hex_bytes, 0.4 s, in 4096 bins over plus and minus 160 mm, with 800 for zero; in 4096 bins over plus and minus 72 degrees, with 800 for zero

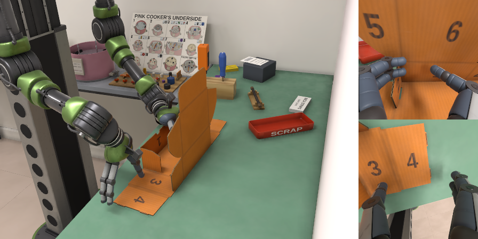R -188 652 819, 4 99 -14, -53 -9 -84, 126, tips 0 -75 146, 12 74 147, -12 74 147. L 29 605 1047, 84 13 -53, -54 1 -84, 44, tips 0 31 129, 12 -30 131, -12 -30 130. Base. Camera 696, -2 48 88, 100 5 0

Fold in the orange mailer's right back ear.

C6A8988818008008000008008008008008008008008008007FE800805800800800A59800800800800800800800800800800800800
